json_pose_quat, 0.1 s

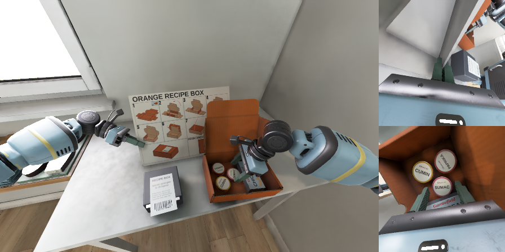R 464 -182 48, 3 30 -95, 100 -8 0, 63. L 562 198 91, -10 -87 -48, -85 -18 50, 3. Base. Head 0 41. Camera 212 -1 499, 75 0 -66, 0 -100 0
{"right": {"position": [0.464, -0.182, 0.048], "rotation": [0.103, -0.726, -0.670, -0.115], "gripper": 0.063}, "left": {"position": [0.562, 0.198, 0.091], "rotation": [0.464, 0.739, -0.441, 0.210], "gripper": 0.003}, "base": [0.000, 0.000, 0.000], "head": [-0.001, 0.720]}

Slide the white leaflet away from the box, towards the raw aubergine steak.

{"right": {"position": [0.465, -0.185, 0.098], "rotation": [0.105, -0.723, -0.673, -0.115]}, "left": {"position": [0.555, 0.234, 0.091], "rotation": [0.465, 0.741, -0.437, 0.210], "gripper": 0.000}, "head": [-0.003, 0.720]}
